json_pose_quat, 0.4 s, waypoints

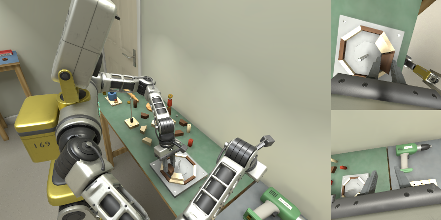R 550 -316 265, 57 24 -79, 39 -92 0, 46. L 368 -106 73, 7 -23 -97, -95 -30 0, 27. Base. Camera 134 -601 780, 29 75 -59, 95 -32 7
{"right": {"position": [0.550, -0.316, 0.265], "rotation": [0.063, -0.926, -0.189, -0.320], "gripper": 0.046}, "left": {"position": [0.368, -0.106, 0.073], "rotation": [0.073, 0.800, -0.586, 0.100], "gripper": 0.027}, "base": [0.000, 0.000, 0.000]}

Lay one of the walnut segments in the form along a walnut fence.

{"left": {"position": [0.368, -0.106, 0.064], "rotation": [0.072, 0.798, -0.590, 0.095], "gripper": 0.015}}
